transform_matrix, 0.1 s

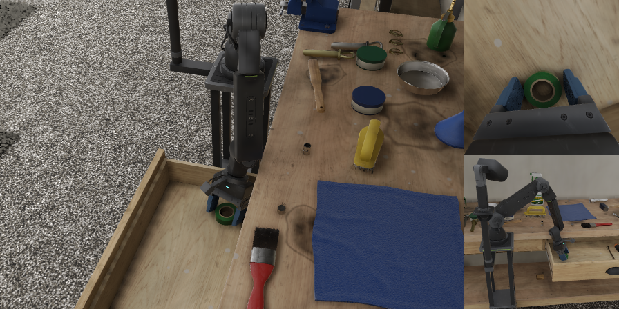R 423 52 21, 41 -15 -90, -34 -94 0, 71. Camera 1212 266 1009, -70 -17 -69, -24 97 0
matrix: 0.846 -0.339 0.412 0.423 -0.305 -0.941 -0.149 0.052 0.438 0.001 -0.899 0.021; gripper: 0.071

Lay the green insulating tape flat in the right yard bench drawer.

matrix: 0.845 -0.340 0.412 0.423 -0.305 -0.940 -0.151 0.052 0.439 0.002 -0.898 0.021; gripper: 0.075
